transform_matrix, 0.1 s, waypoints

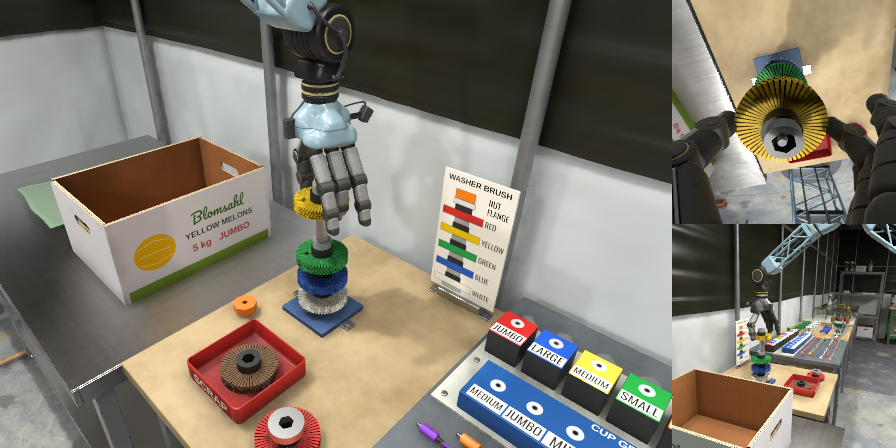R 804 260 266, -1 -2 -100, -2 -100 2, 90, tips 0 -60 176, 30 95 176, 0 53 178, -30 95 177. Camera 441 -408 664, 44 74 -51, 86 -51 0
matrix: 1.000 -0.017 -0.008 0.804 -0.017 -1.000 -0.020 0.260 -0.007 0.020 -1.000 0.266; gripper: 0.090; thumb: 0.000 -0.060 0.176; index: 0.030 0.095 0.176; middle: 0.000 0.053 0.178; ring: -0.030 0.095 0.177

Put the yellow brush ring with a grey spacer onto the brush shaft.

matrix: 1.000 -0.004 -0.008 0.804 -0.004 -1.000 -0.022 0.260 -0.007 0.023 -1.000 0.223; gripper: 0.076; thumb: 0.000 -0.038 0.174; middle: 0.000 0.021 0.173
